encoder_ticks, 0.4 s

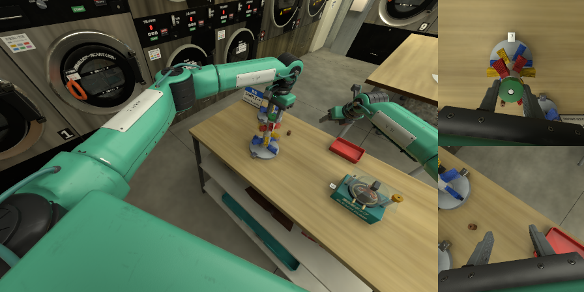R joints 78 25 -81 52 -104 53 5, 883 -212 146, 50 21 -84, 38 -93 -1, 62. L joints 88 11 -88 60 -92 90 -165, 732 36 203, 0 0 -100, 56 83 0, 38. Torso joints 662. Base. Camera 131 29 651, 61 26 -75, 39 -92 0
2939,2336,1127,2644,870,2655,2110,62,3053,2168,1049,2727,996,3075,171,38,662,0,0,2048

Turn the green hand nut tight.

2939,2335,1128,2643,870,2655,2109,62,3053,2167,1049,2724,997,3076,171,51,662,0,0,2048
